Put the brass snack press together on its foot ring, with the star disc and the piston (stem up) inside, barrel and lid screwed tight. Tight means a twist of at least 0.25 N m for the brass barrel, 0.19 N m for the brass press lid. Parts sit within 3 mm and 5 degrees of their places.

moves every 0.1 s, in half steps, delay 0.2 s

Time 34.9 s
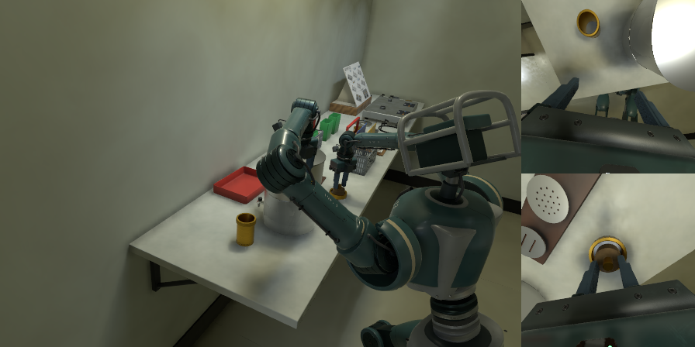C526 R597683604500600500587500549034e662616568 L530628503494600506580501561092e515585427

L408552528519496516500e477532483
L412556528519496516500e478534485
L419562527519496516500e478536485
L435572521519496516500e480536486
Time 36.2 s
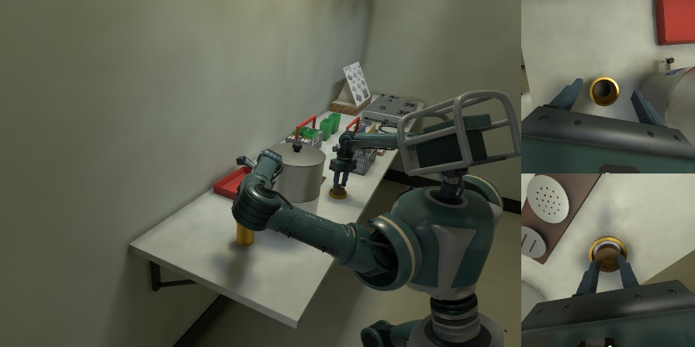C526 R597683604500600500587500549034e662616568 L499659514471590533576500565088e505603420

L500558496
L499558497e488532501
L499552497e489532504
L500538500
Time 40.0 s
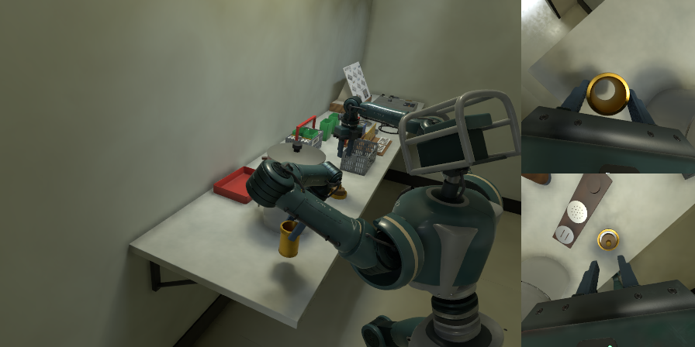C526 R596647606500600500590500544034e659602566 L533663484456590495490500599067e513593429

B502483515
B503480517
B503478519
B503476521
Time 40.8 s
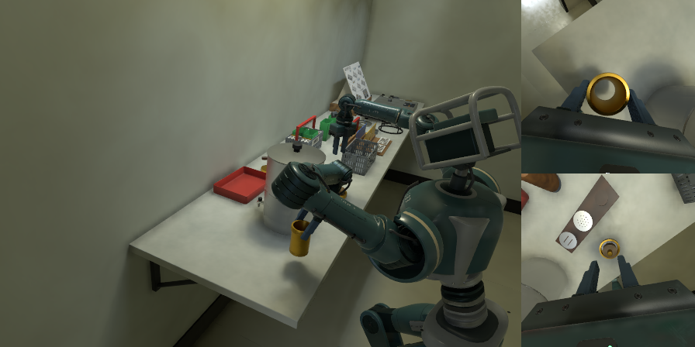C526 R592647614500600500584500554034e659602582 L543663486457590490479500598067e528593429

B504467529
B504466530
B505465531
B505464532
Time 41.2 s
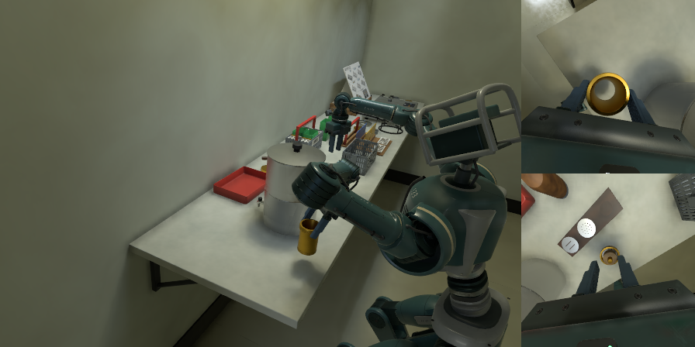C526 R588647620500600500579500561034e657602594 L550663488458590487470500596067e540593430

B505463533
B505462534
B506461534
B506460535
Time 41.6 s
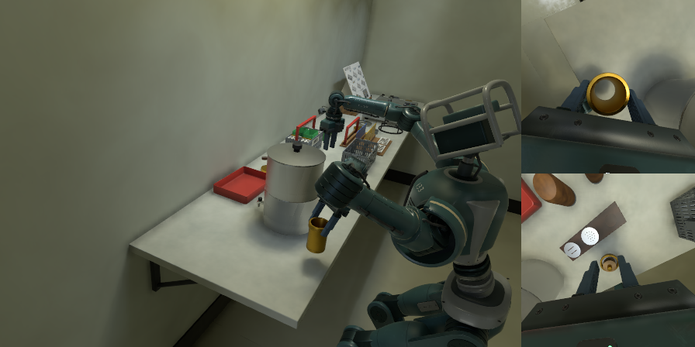C526 R583647626500600500574500567034e655602604 L556663491459590483462500593067e550593432

B506459536
B505459536
B505459536
B506459536
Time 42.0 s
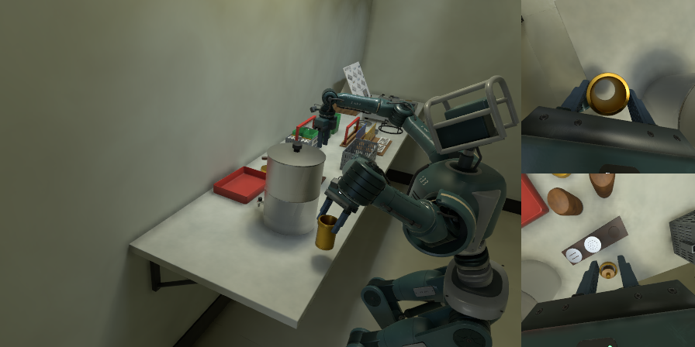C526 R577647632500600500566500575034e651602618 L564663496461590479453500588067e564593436

B506459537
B506459536
B506459536
B506460535
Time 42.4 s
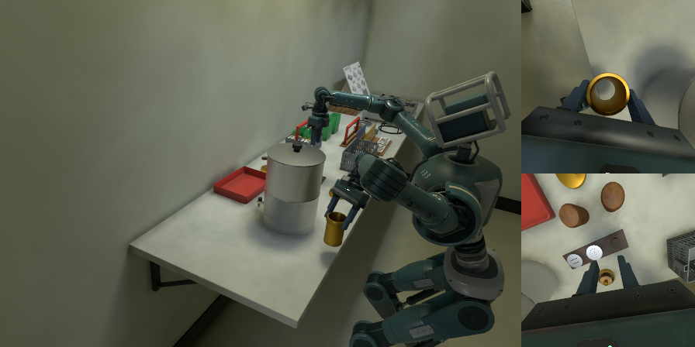C526 R569647639500600500557500582034e643602635 L573663502464590474443500582067e582593444

B505461535
B505462534
B505462533
B505463532
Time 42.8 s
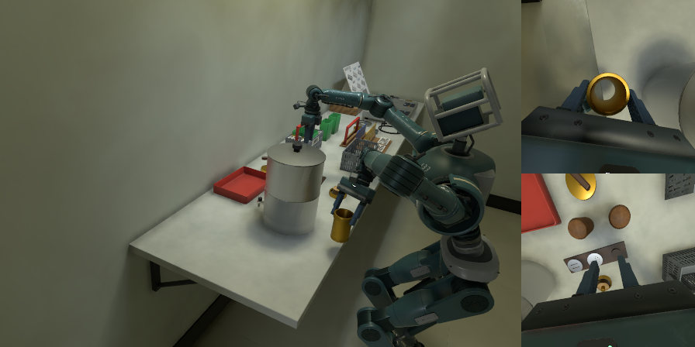C526 R562647643500600500549500587034e637602645 L579663507466590471435500576067e591593449

B505464532
B505466531
B505467529
B504469527
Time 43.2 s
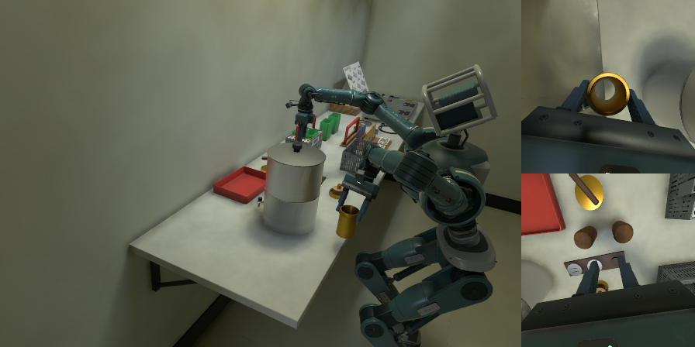C526 R554647647500600500539500592034e627602658 L585663514470590468427500569067e605593459

B504470526
B503472525
B503473524
B503476522
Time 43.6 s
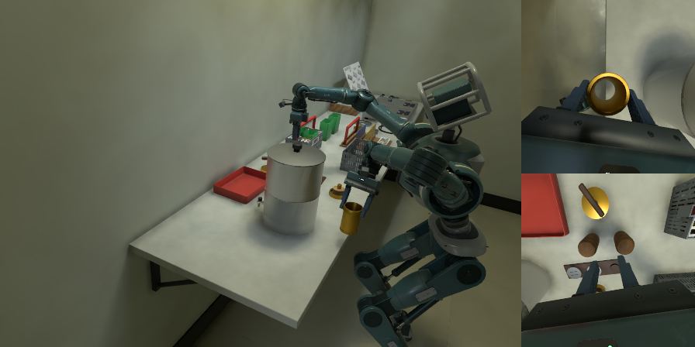C526 R547647650500600500532500595034e620602667 L589663519472590465422500563067e613593466

B503478520
B503480517
B502481516
B502484514
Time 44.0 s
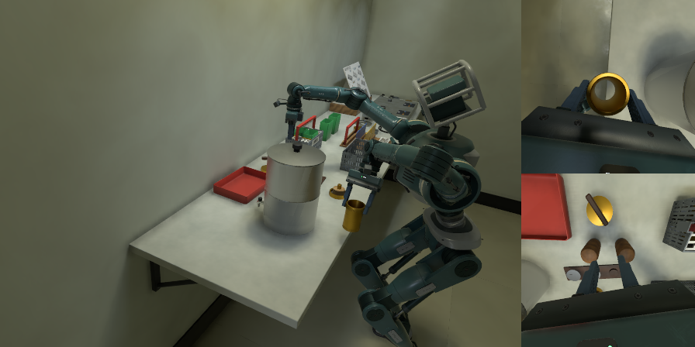C526 R543647651500600500527500596034e615602671 L592663523474590464419500559067e618593470

B502486512
B501489510
B501491508
B501494506
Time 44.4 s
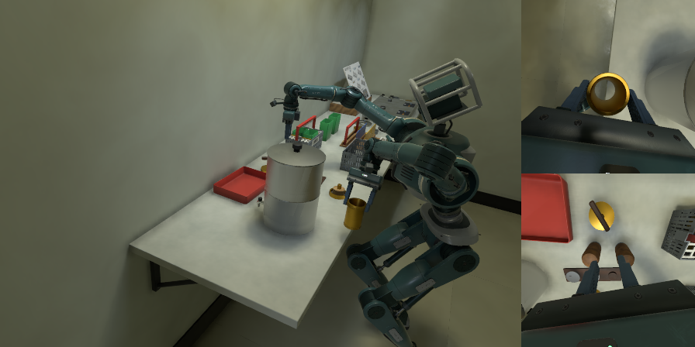C526 R540647652500600500523500597034e611602675 L593663526476590463417500555067e622593475

B501496504
hold
hold
hold
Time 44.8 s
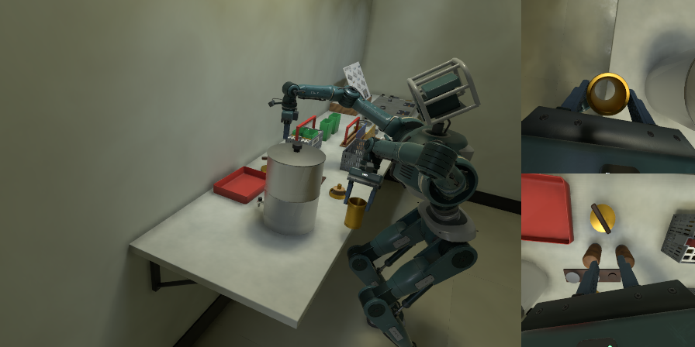C526 R538647653500600500521500598034e608602677 L594663527476590463416500554067e624593477

hold
L500494533500508500500
L501492569500516500500
L501488598500522500500
L500488610500524500500e456468594
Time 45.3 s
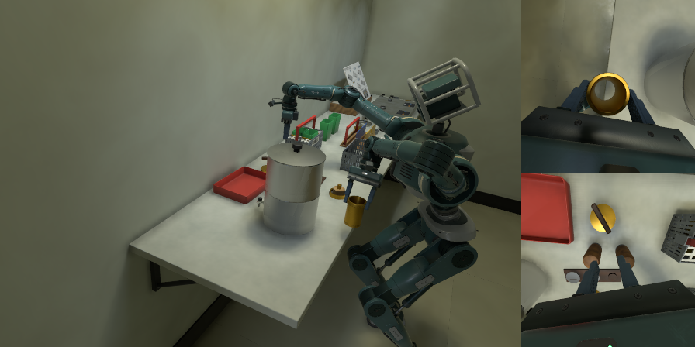C526 R538647652500600500521500598034e609602677 L594662534474590464419500559067e620591482

L499488616500526500500e460470601
L501488617500528500500e466478601
L501488617502528501500e473486597
L502488615502526501500e478492596
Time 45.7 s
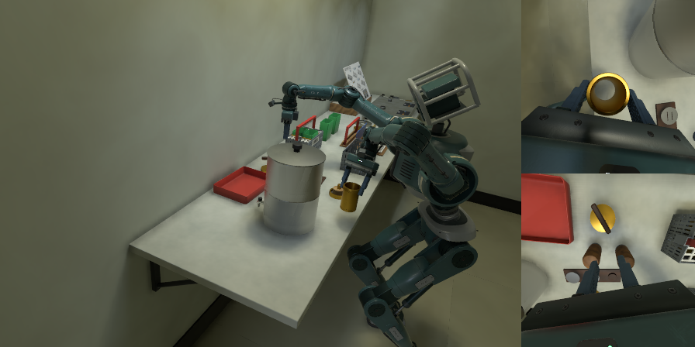C526 R538647653500600500521500598034e609602677 L594660558468590469431501573067e612585503

L502486615502526501500e482496595
L501486617500528500500e490500594
L500486615500528500500e495504592
L501488608501526503500e498506585
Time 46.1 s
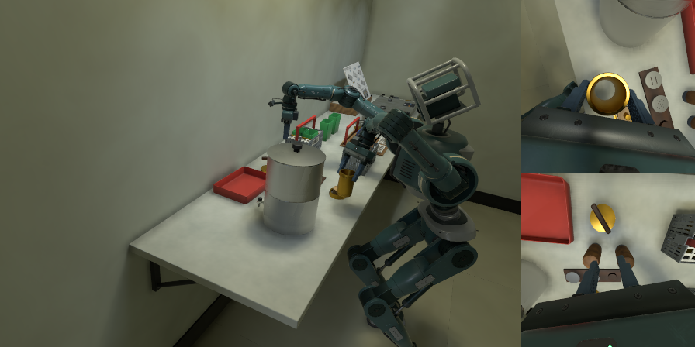C526 R538647653500600500521500598034e609602677 L595658583463590476447501585067e608584524

L500490590501520503500e501506569
L499492568502516501500e503506550
L499494535
L499496511
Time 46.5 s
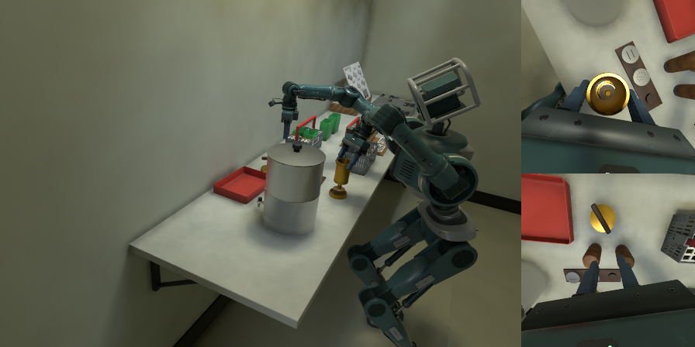C526 R538647653500600500521500598034e609602677 L596656601459590482459500591067e608585537

hold
hold
L502514496
L505530494
L504542495
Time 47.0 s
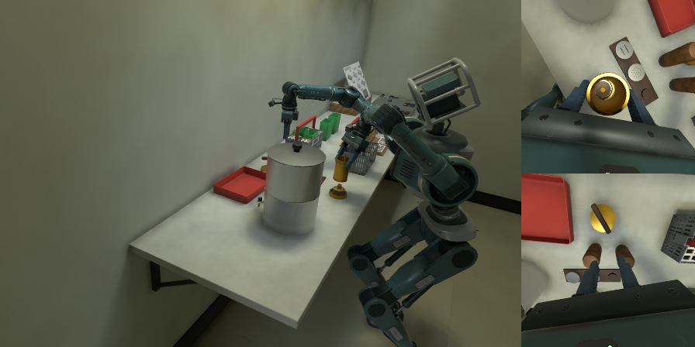C526 R538647653500600500521500598034e609602677 L596656604459590483462500592067e608586540

L501542498
L500536500
L500528500
L502516501
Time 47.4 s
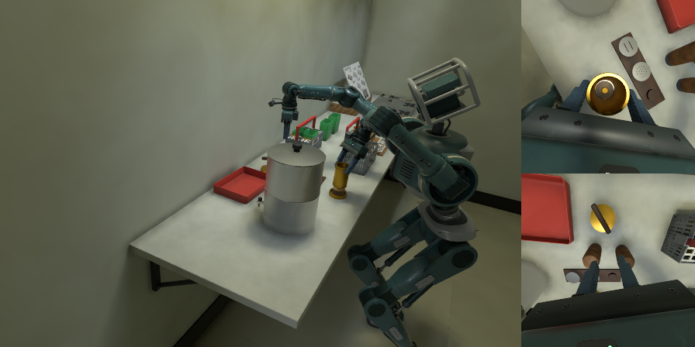C526 R538647653500600500521500598034e609602677 L596664603459590483462500592067e606589542

hold
hold
hold
L496500498503500495500
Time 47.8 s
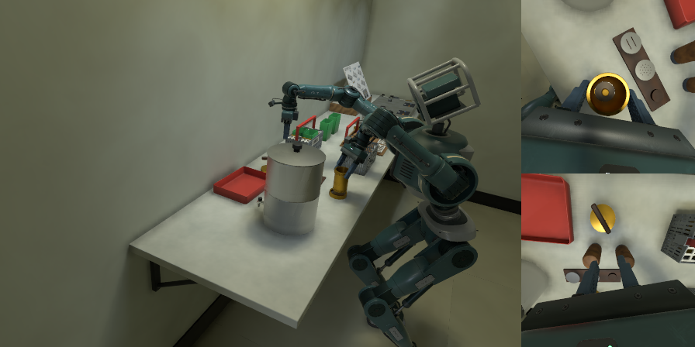C526 R538647653500600500521500598034e609602677 L596668603459590483462500592067e605591543

L492504498505500489500
L488506497506500483500
L491506496506500483500
L495506497506500487500
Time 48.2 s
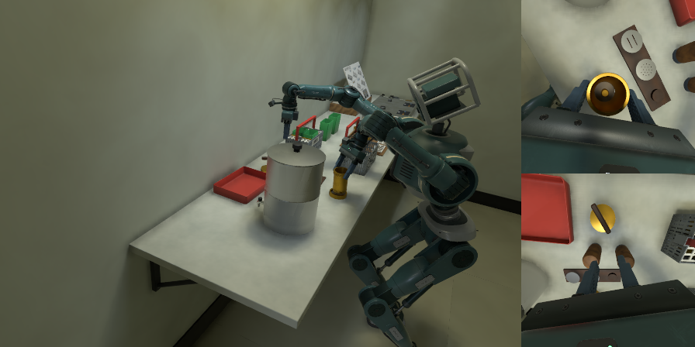C526 R538647653500600500521500598034e609602677 L595669603466593486462500592067e603593539

L495504497505500494500
L496504498502500496500
L495504497
L495504497
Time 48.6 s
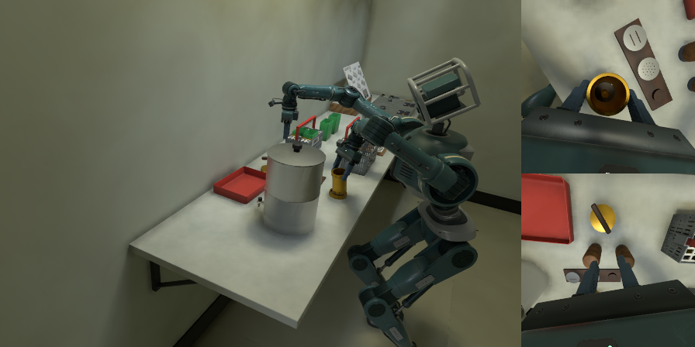C526 R538647653500600500521500598034e609602677 L594670602472595489462500592067e601595536

L493504497
L495506497499500502500
L498508499497500505500
L505510503497500512500
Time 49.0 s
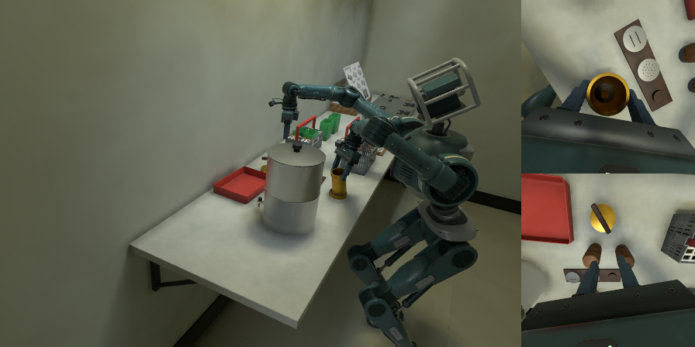C526 R538647653500600500521500598034e609602677 L593670602473596489462500592067e601596536

L511512505494500517500
L513512506492500518500
L513512506493500515500
L509510504496500509500
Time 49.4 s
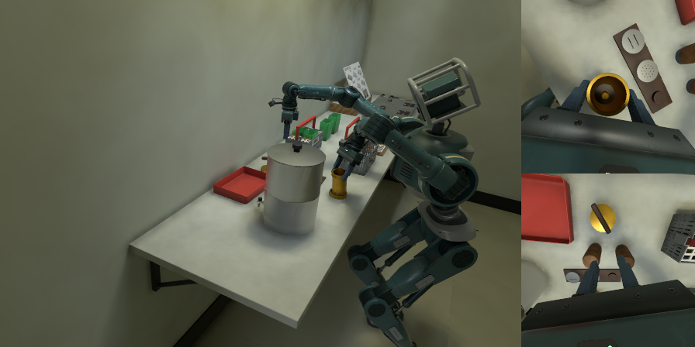C526 R538647653500600500521500598034e609602677 L594671602464592485462500592067e602594539

L505510503
hold
hold
L500500500502500501500
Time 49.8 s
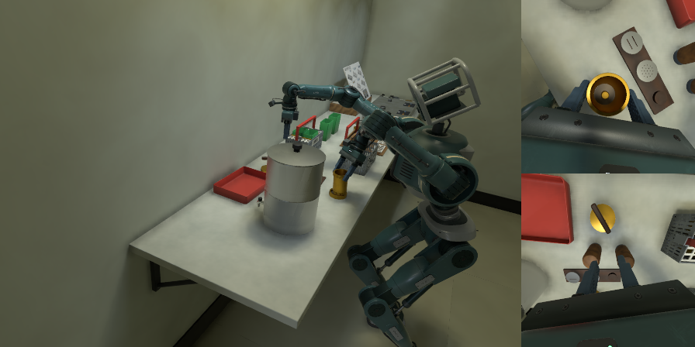C526 R538647653500600500521500598034e609602677 L595671603459589482462501592067e604592544

L502488501501500503500
L508484502500500513500
L514484502502500525500
L513494500509500524500e523474513
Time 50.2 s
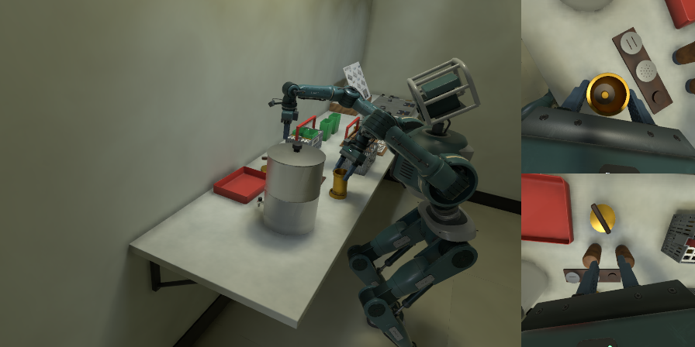C526 R538647653500600500521500598034e609602677 L596670603457589482462500592067e605592544

L506500496514498513500e510482492
L502506492514498504500
L503506495508500502500
L503504495
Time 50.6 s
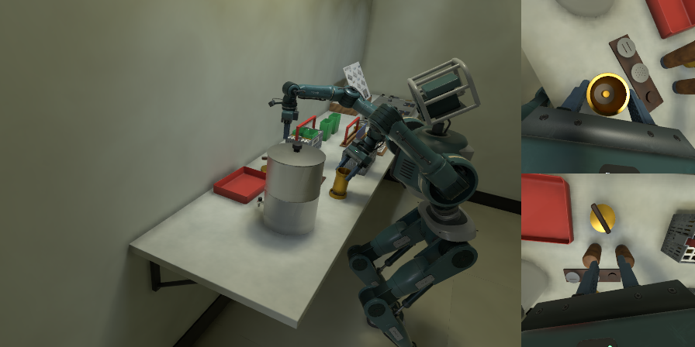C526 R538647653500600500521500598034e609602677 L598670602446583488462489592067e609587546

L503502495502500501500
L503502493
L503504493498500499500
L503506495495500497500
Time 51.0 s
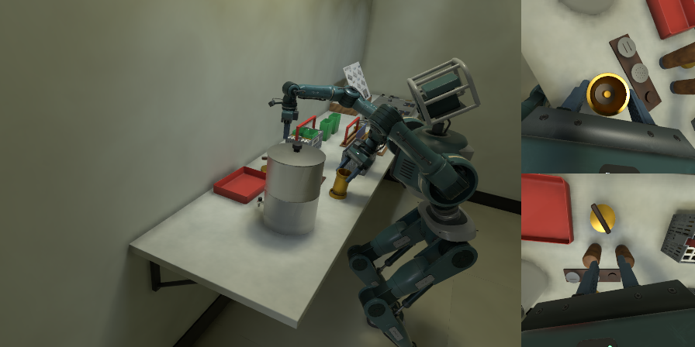C526 R538647653500600500521500598034e609602677 L598670602445583491462484591067e608587544

L502508496493500497500
L501510503485500493500
L500512509479502493500
L499514511479502493500
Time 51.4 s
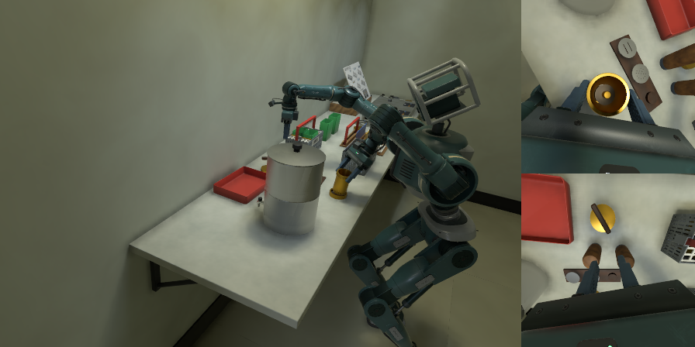C526 R538647653500600500521500598034e609602677 L598670602446583488462488592067e608588545

L500516509484500492500
L500516504490500493500
L502518501
hold
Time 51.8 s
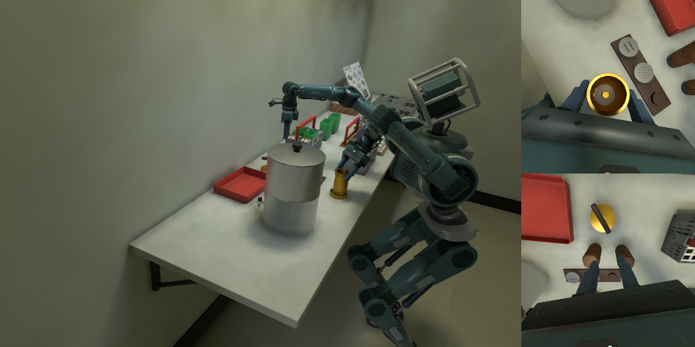C526 R538647653500600500521500598034e609602677 L597671604448583478461500592067e609589550

hold
L503502499500500500500
L500490500
L501486498502500505500
L501486498508500512500
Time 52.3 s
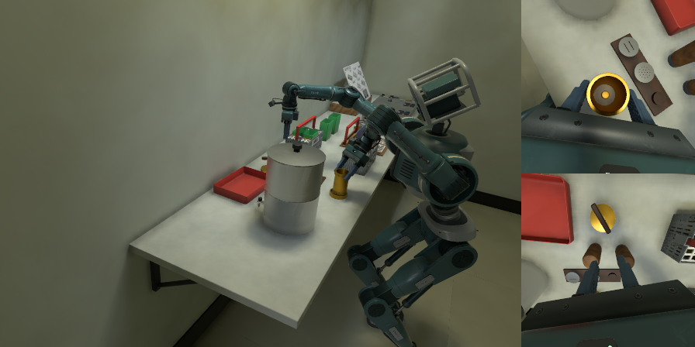C526 R538647653500600500521500598034e609602677 L597671604449583478462501592067e609590551

L505494498510500516500
L508500497509500515500
L508504497506500511500
L505506498506500507500
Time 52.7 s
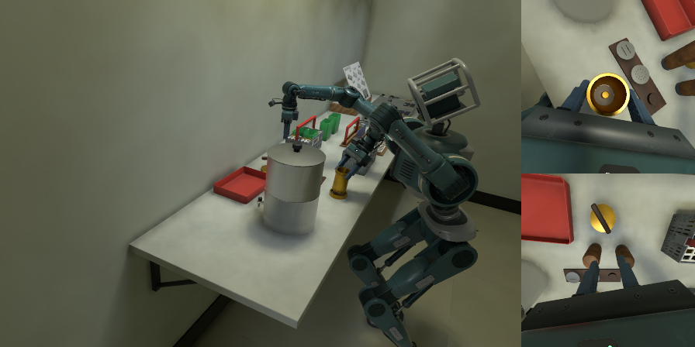C526 R538647653500600500521500598034e609602677 L597669603443580482462494592067e610587550

L505506498503500503500
L506502496
L506502496
L506504496
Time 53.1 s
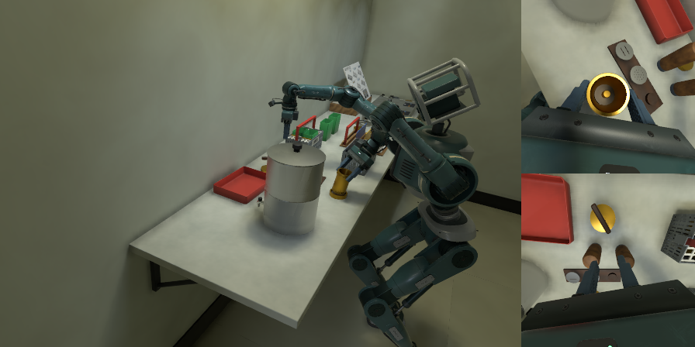C526 R538647653500600500521500598034e609602677 L599670603438577485462488592067e611586551

L503506497497500497500
L503510497496500494500
L497512501491500487500
L494514504487500481500
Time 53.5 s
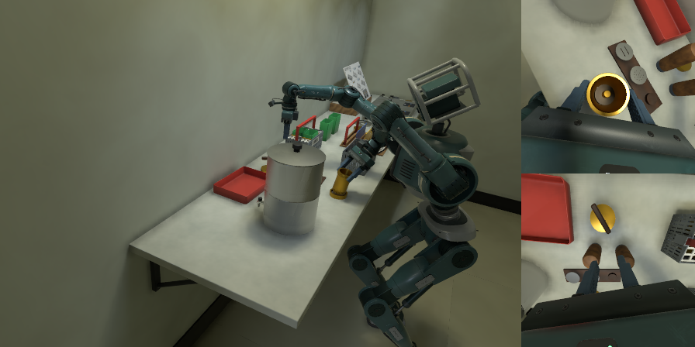C526 R538647653500600500521500598034e609602677 L599670603438577485462488592067e611586551

L491516505487502481500
L494518504490502484500
L497518501494500489500
L502518501496500494500
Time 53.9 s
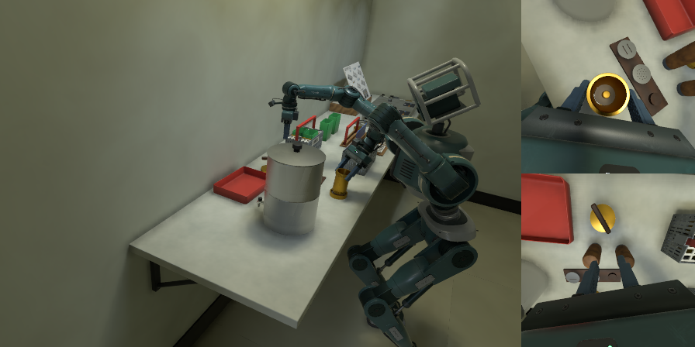C526 R538647653500600500521500598034e609602677 L597671604446581479462498592067e609589551

hold
hold
hold
L505504498
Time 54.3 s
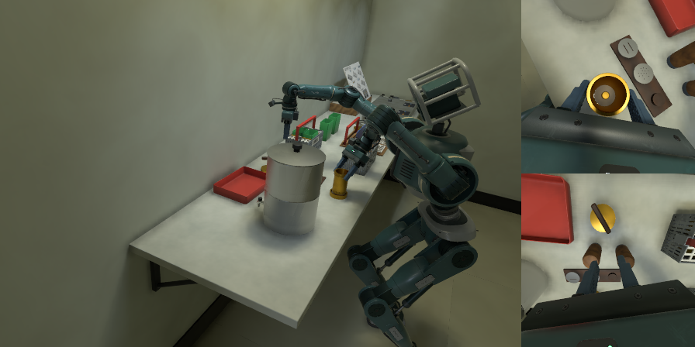C526 R538647653500600500521500598034e609602677 L596671604448582477461501592067e609590552

L503494497
L500488496498500499500
L498484495498500504500
L497490497498500504500
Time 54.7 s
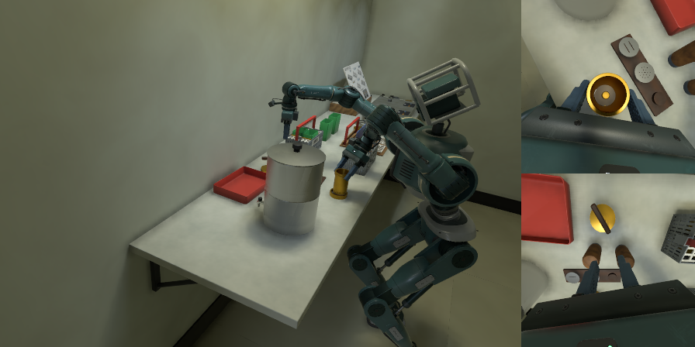C526 R538647653500600500521500598034e609602677 L597670604448583477462502592067e609590551

L497494497
hold
hold
hold
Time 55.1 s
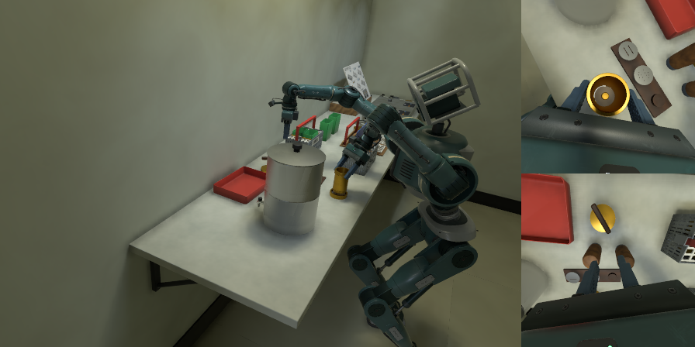C526 R538647653500600500521500598034e609602677 L596669603447582476462502592067e609589550

L499502497505500504500e504492495
L499504493512500508500e504488486
L502504492516500508500
L504504491517500506500
L503506493513500506500
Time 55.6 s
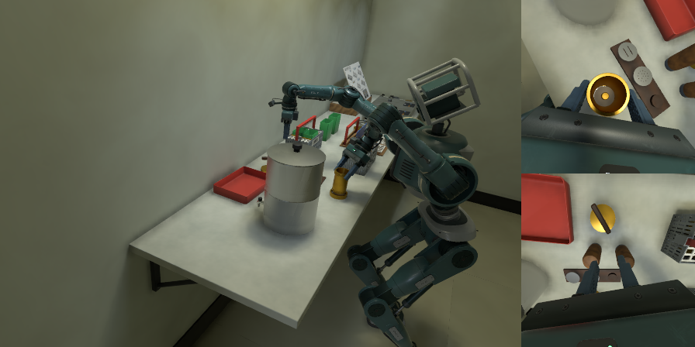C526 R538647653500600500521500598034e609602677 L596669602445581481462495592067e610587548

L504506495507500503500
L503504497504500502500
L503502495
hold
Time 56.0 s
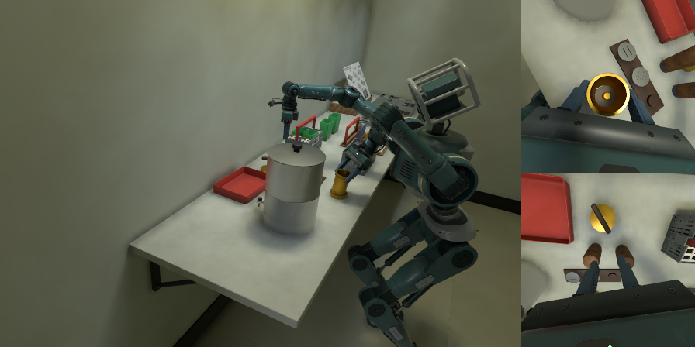C526 R538647653500600500521500598034e609602677 L597671600442581488462487592067e609586545

L503500495
L502502496498500499500
L501504498495500497500
L497506505489500495500
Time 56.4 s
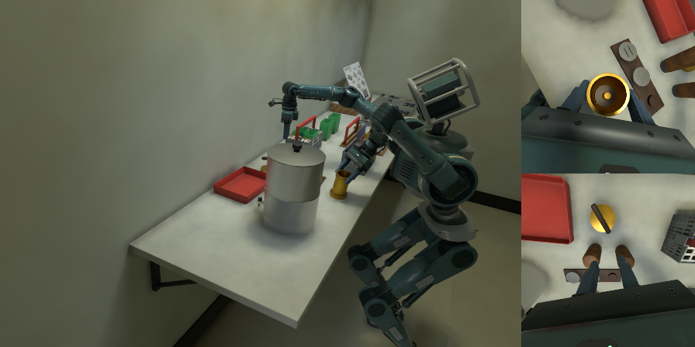C526 R538647653500600500521500598034e609602677 L597671600442581488462486592067e609586545

L495504511483500494500
L494504513481500493500
L497504512485500493500
L498506508493500497500
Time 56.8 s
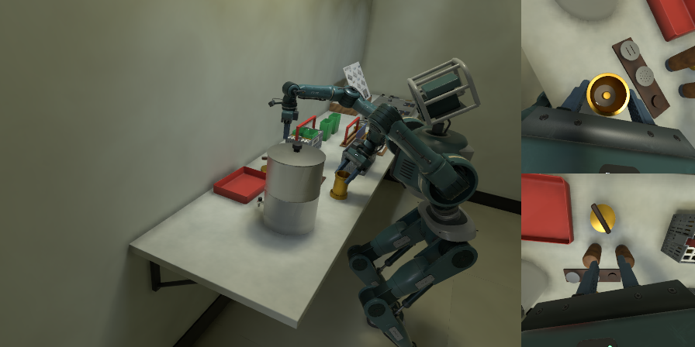C526 R538647653500600500521500598034e609602677 L597672601445581482462494592067e609588548

hold
hold
L499506502
hold
